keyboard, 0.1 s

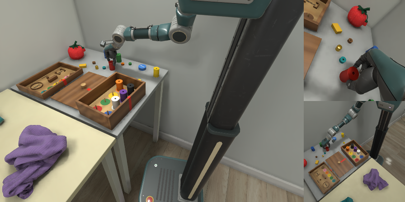R -239 502 906, 0 100 0, -72 1 69, 18, tips 15 23 124, 15 68 125, 7 44 72, -10 40 64, -21 40 57. Base. Camera 550, 2 67 74, 100 -3 0

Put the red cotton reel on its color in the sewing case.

> r9 s4 x15 thumb 0 1 -1 index 0 -2 0 middle 0 0 -1 ring 0 0 -1 little 1 1 -1
